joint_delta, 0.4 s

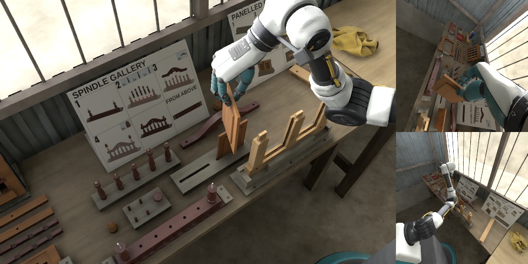R joints 57 43 93 44 -112 2, 507 -473 468, 0 0 -100, 100 0 0, 2, tips 16 36 125, 23 54 126, 8 52 126, -10 43 56, -22 42 50. Torso joints 426. Base. Camera 729 -19 1051, -18 -55 -82, -95 31 0

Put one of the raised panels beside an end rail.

R501498499498499499498t500515495i499495498m498490494r500499500l501500500 B540539442
